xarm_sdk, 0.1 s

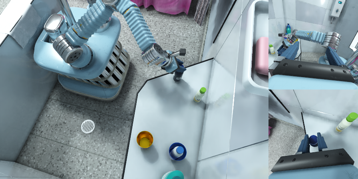R 638 -137 131, 60 35 -72, 51 -86 0, 28. L 404 110 366, -17 -98 -7, -99 17 0, 94. Camera 585 -676 955, -15 39 -91, 96 29 -3
right.set_servo_cartesian([637.9, -136.6, 131.0, 179.7, -44.2, 30.7])
right.set_gripper_position(258)
left.set_servo_cartesian([403.7, 110.2, 366.5, 176.2, -86.1, -96.0])
left.set_gripper_position(850)

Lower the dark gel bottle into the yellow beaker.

right.set_servo_cartesian([634.1, -156.2, 161.2, 179.9, -44.4, 28.3])
right.set_gripper_position(0)
left.set_servo_cartesian([403.6, 110.1, 366.7, 177.2, -86.0, -96.9])
